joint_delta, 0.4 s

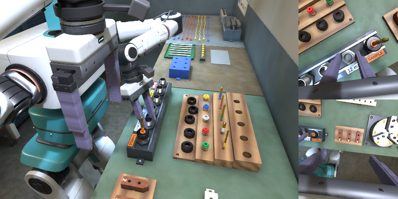R joints 140 57 -94 112 -48 113 -117, 307 -256 328, 0 0 -100, 0 -100 0, 128. L joints 96 22 -92 135 -104 87 -86, 318 29 79, 29 -10 -95, -34 -94 0, 44. Torso joints 339. Base. Camera 479 -535 581, -22 79 -57, 97 25 -2

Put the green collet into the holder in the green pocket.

R500499500499500500500500 L526503553424601521464496 B500500500
